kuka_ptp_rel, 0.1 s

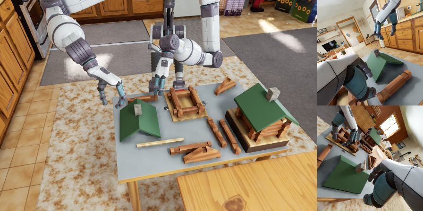R joints 94 59 -76 96 98 -46 -56, 785 -261 174, 34 -1 -94, 21 98 6, 45, tips 22 25 153, 30 90 155, 6 91 155. L joints 39 13 -42 126 -8 -87 47, 595 -64 94, 20 -17 -97, -98 1 -20, 36, tips 21 -30 153, 29 -86 154, 5 -86 154. Torso joints 471. Base. Camera 1473 -38 823, -72 -2 -69, -2 100 0

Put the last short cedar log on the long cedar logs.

R: PTP_REL {A1 0.00, A2 0.09, A3 0.03, A4 0.09, A5 0.04, A6 0.02, A7 -0.02}
R: GRIP(45.1)
L: PTP_REL {A1 0.77, A2 -1.25, A3 -2.26, A4 -1.45, A5 -2.28, A6 -1.33, A7 4.75}
L: GRIP(36.6)
